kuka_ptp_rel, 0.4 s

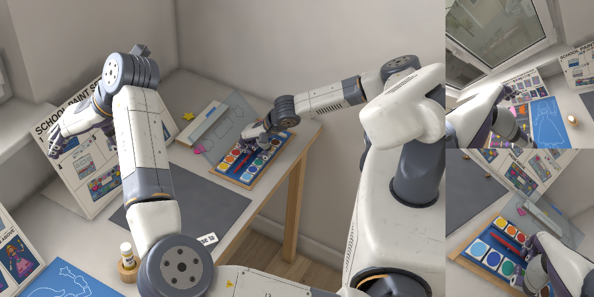R joints -33 74 4 95 50 -35 39, 403 -563 9, -8 3 -100, 94 -34 -9, 9, tips 18 29 106, 18 63 104, 6 43 74, -10 40 66, -21 39 59. L joints 109 9 -73 70 69 -97 57, 624 -9 519, 0 0 -100, -100 0 0, 96, tips 15 12 123, 21 -106 124, 4 -106 125, -13 -107 122, -28 -104 102. Torso joints 659. Base. Camera 204 746 1310, 16 -70 -69, -98 -21 -1

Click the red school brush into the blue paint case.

R: PTP_REL {A1 -10.81, A2 1.95, A3 12.52, A4 4.34, A5 1.83, A6 -2.46, A7 0.58}
R: GRIP(21.6)
R: SET_thumb({thumb_x -0.9, thumb_y -4.7, thumb_z -0.5})
R: SET_index({index_x -2.2, index_y 11.0, index_z 2.3})
L: PTP_REL {A1 -0.01, A2 0.41, A3 0.10, A4 0.72, A5 0.06, A6 -0.14, A7 0.29}
